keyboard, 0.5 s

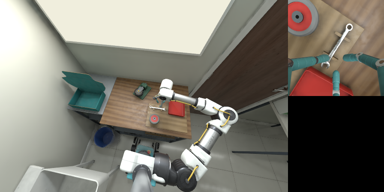R 152 837 382, 0 100 0, 14 0 99, 34, tips 0 -23 199, 20 12 200, -20 12 200. Camera 968, 0 87 49, 100 0 0

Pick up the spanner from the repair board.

> d1 f22 s1 e2
